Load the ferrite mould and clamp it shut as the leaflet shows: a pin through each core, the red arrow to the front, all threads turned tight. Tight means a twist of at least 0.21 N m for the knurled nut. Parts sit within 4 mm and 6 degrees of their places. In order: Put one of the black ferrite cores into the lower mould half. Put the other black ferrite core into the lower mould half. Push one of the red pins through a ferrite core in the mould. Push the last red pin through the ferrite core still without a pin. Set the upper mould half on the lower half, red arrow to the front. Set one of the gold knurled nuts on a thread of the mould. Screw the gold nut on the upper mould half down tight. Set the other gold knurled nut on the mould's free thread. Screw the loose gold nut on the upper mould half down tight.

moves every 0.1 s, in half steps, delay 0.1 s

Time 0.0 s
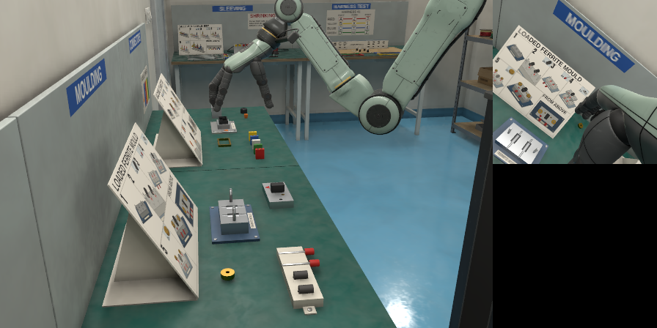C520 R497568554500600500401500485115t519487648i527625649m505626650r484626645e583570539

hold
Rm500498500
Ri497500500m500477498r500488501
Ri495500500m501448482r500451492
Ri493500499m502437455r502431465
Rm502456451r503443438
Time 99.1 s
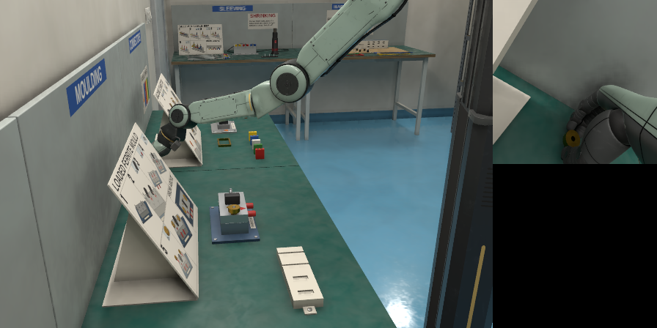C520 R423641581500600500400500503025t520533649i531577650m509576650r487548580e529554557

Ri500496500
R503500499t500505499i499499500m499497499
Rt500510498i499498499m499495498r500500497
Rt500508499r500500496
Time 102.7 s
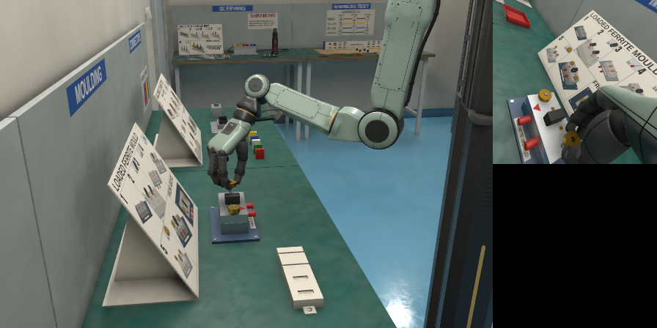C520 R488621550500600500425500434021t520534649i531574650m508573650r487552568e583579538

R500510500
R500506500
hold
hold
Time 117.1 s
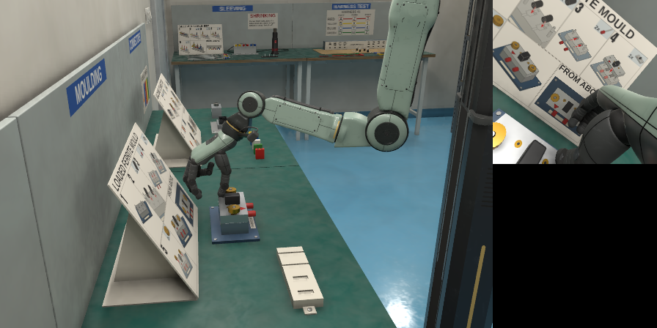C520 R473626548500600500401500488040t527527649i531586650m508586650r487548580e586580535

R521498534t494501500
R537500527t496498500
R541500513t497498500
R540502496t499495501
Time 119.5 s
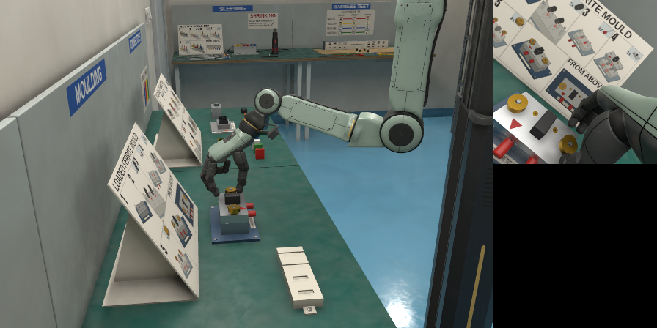C520 R486626550500600500402500480045t520522649i531586650m508586650r487548580e595580533

R511500502500482500500t500503500
R506500501498492499500t496504500
hold
Rt497502499
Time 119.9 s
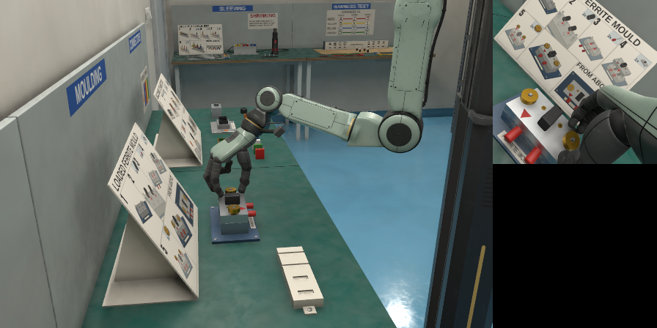C520 R488626550500600500405500469041t521526649i531586650m508586650r487548580e594580533

hold
hold
R500500500500498500500t500502500i500497500m500497500
Rt500506500i500494500m500494500
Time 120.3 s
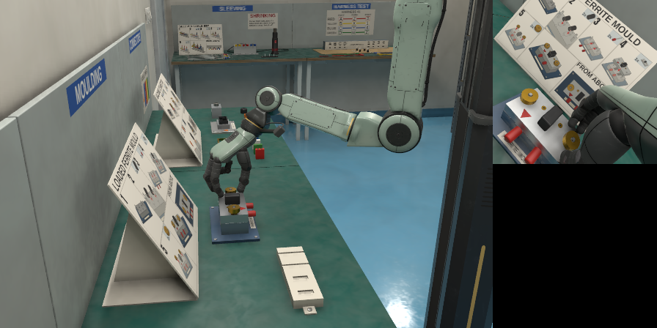C520 R488626550500600500405500469040t519527648i531586650m508586650r487548580e594580533

Rt500509500i500491500m500491500
Rt500510500i500495500m500494500
Rt500498500i500494500m500494500
Rt500502499i500499499m500499499
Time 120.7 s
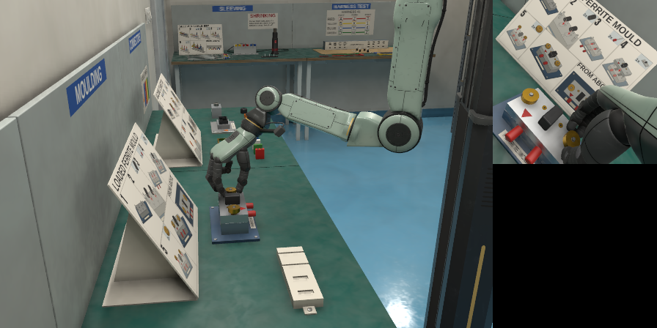C520 R488626550500600500405500468025t519533649i531578650m508577650r487548580e594580533

Rt501511497i499495499m500496498r500500498
Rt502524493i499491497m500491496r500500496
R500500500t503531490i498487496m500488495
Rt503529490r500500496
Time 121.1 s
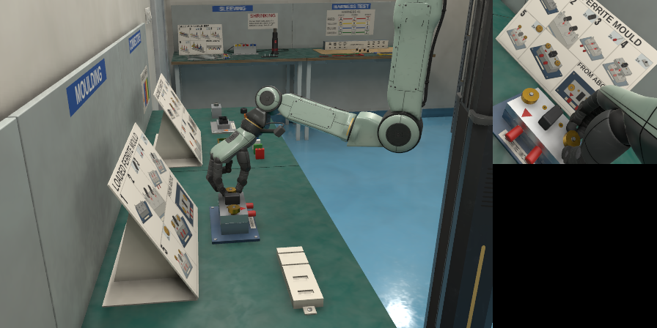C520 R488626550500600500405500468022t519534648i531575650m508575649r487548577e594580533

R498500499500502500500t503530490i498486496m499487495r500500497
R498500499500508500500t503529490r500500497
R498500499500514500500r500501497
R498500499500520500500r500501497
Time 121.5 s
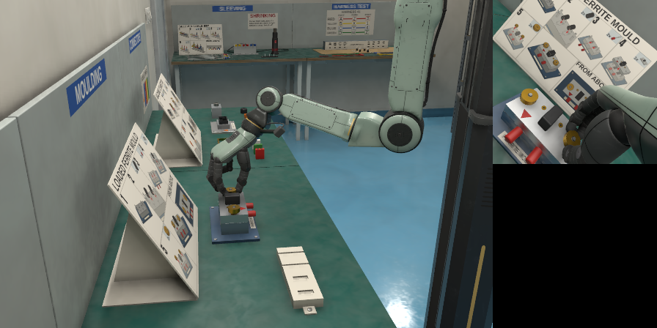C520 R488626550500600500404500472020t519535648i531574650m507574649r487548573e595580533

R497500501502526501500
R499500502502532501500t505528491i498489496m500488495r500501497
R499500502500536500500
R497500501500536500500t507526491m500489495r500501498
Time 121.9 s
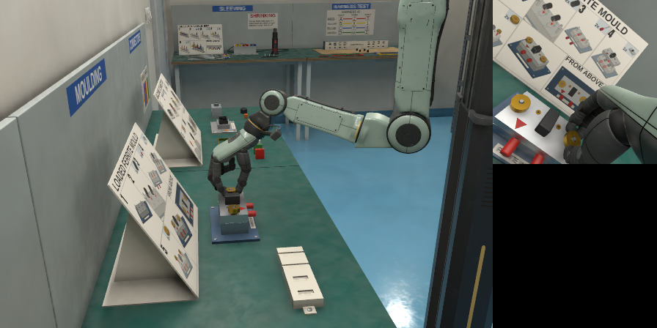C520 R488626550500600500400500493020t516535648i531573650m507574649r487550569e598580532

R499500502502536501500t508525492i498491497r500502499
R499500502502538501500
R499500502500538500500t510524492
R499500502500536500500t511524492
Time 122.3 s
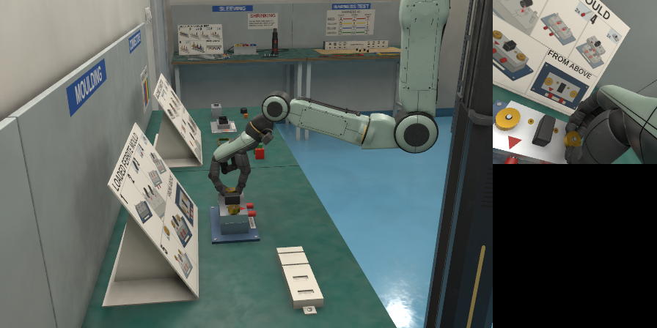C520 R488626550500600500402500520019t514536648i531573649m508575649r487552567e602579531

R499500502500532500500
R499500502500530500500t512525492
R499500502500528500500
R499500502501528498500t514525492m499487494
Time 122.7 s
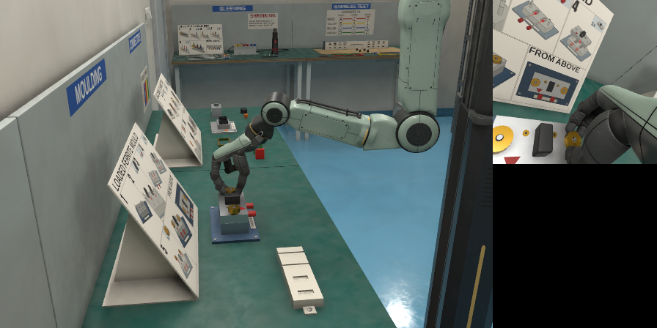C520 R488626550500600500409500542019t514536648i531572649m508576649r487552567e602579532

R499500502501526498500
R499500502500522500500
R499498502500520500500t515526492i497491497m500487495
R499498502501520498500
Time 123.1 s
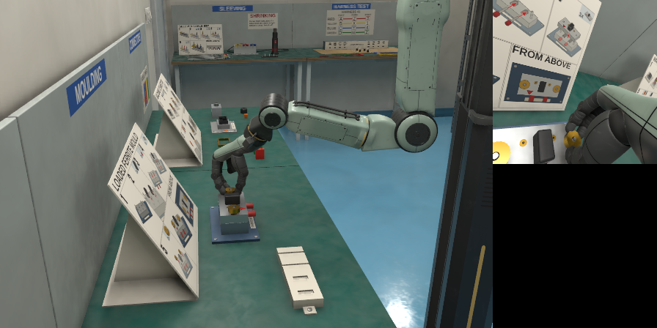C520 R488626550500600500418500557019t514536648i532573649m508575649r487552567e601580533

R499500502500520500500t517526491i497490496
R499500502500518500500
R498500499500514500500t517526492
R497500498501510498500
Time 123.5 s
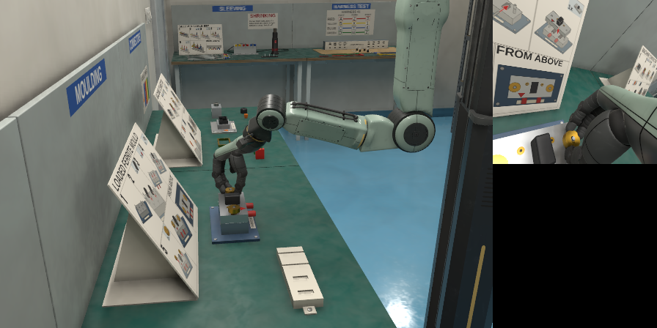C520 R488626550499600500426499567020t515535648i531574649m508574649r487552567e599580533

hold
R497500498498502499500t517526491m499489495
hold
Rt508527491
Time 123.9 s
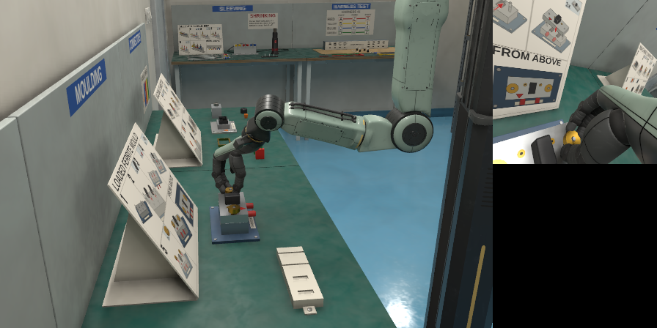C520 R488626550500600500427500569020t523535649i531574649m508574649r487552567e598580533

R498500499500504500500t508529490i497488496m499488495
R498500499500514500500
R498500499500524500500
R498500499500526500500
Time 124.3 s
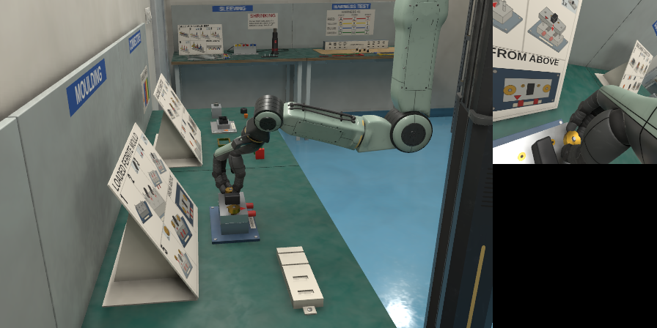C520 R488626550500600500432500573020t521535648i530574649m507574649r487552567e598580533

R499500502499524497500
R502500501499520497500t504525491m500486494
R503500502500516500500t500524492i499491497
Rt499523492
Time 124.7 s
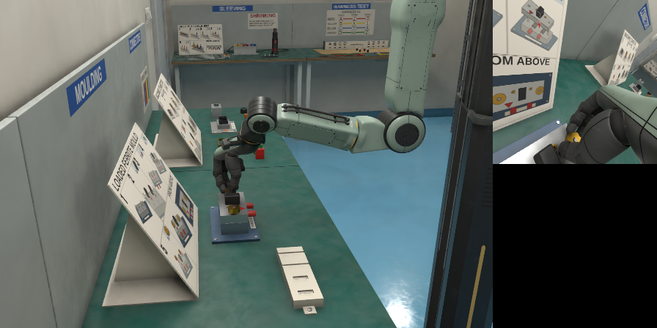C520 R487626550499600500444500583017t527537648i530572649m507575649r487552567e594580533

hold
Rt498522492i499493497
hold
Rt498515496i499495499m500491497
Rt500504499i500499500m500498499
Rt501500500i500501500m500501500
Rt501500500
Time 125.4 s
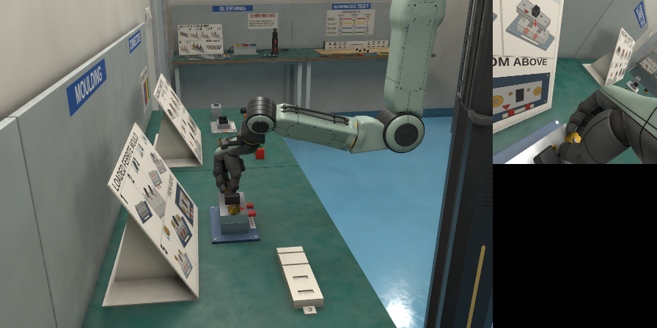C520 R487626550499600500446500584020t526536649i531572649m508576650r487552567e593580533

Ri499501500
Rt500500499m500501500
Rt500498500i500503500m500504500
Rt496493500i500510500m500508500r500498504
Rt493491500i500513500m500507500r500497507
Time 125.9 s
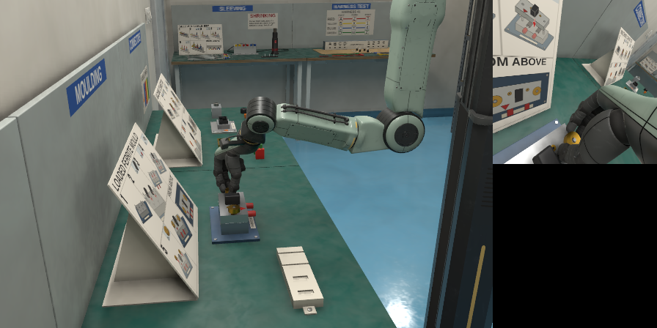C520 R488626550499600500446500584024t527533648i530575649m508578650r487552567e593580533

Rt494494500i500509501r500497508
Rt496498500i500503501r500499507
Ri500499500r500500505
R500496500t499501500r500500503
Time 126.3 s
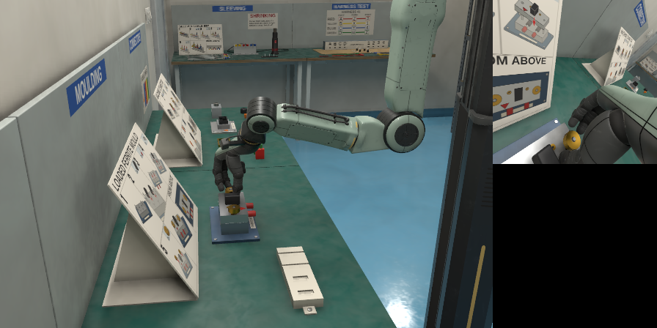C520 R488626550500600500446500584041t521526649i530587650m508585650r487549576e593580533

R500488500
R500476500
R503460499
R509446501
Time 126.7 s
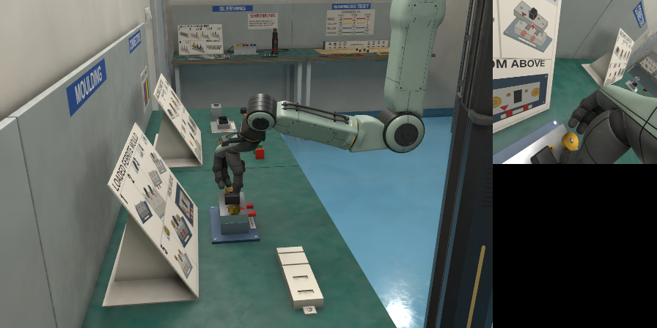C520 R488623550500600500446500584040t520527649i530585650m508585650r487549579e593580533

R522434502
R539432505
R552438506
R556446508
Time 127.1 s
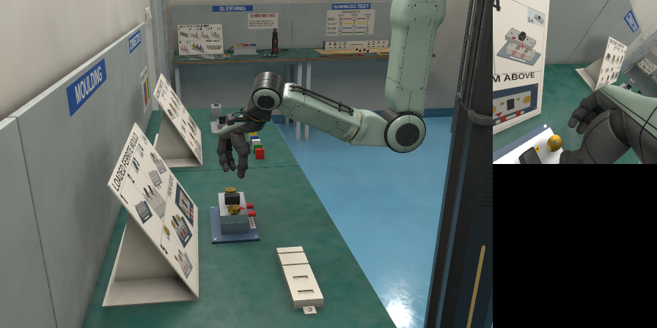C520 R493609551499600500446500584040t520527649i530585650m508585650r487549579e595580533

R550456507
R537468504
R524482503
R512490503
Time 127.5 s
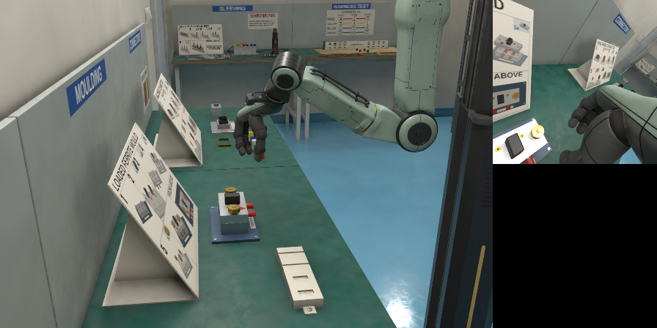C520 R504599552499600500446500584040t520527649i530585650m508585650r487549579e601579534

hold
R502498501
hold
hold
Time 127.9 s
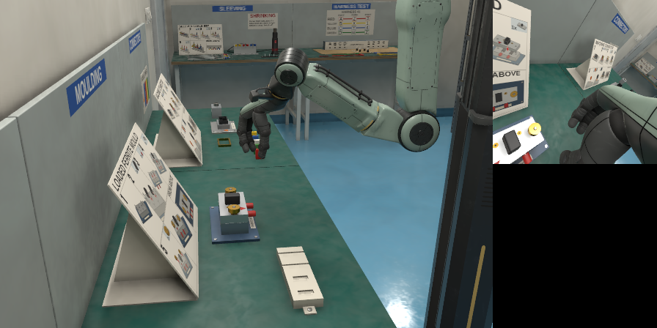C520 R505598552500600500446500584040t520527649i530585650m508585650r487549579e602579534

hold
hold
hold
hold
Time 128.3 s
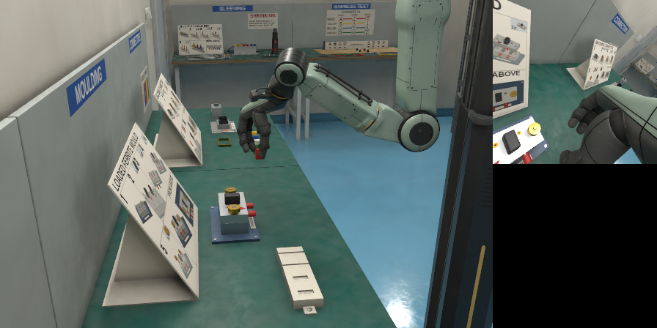C520 R505598552500600500446500584040t520527649i530585650m508585650r487549579e602579534

hold
hold
hold
hold
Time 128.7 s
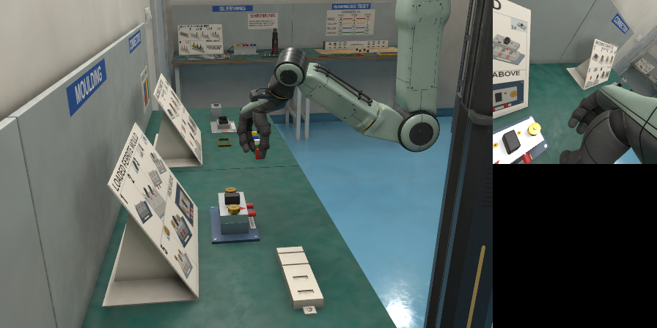C520 R505598552500600500446500584040t520527649i530585650m508585650r487549579e602579534

done
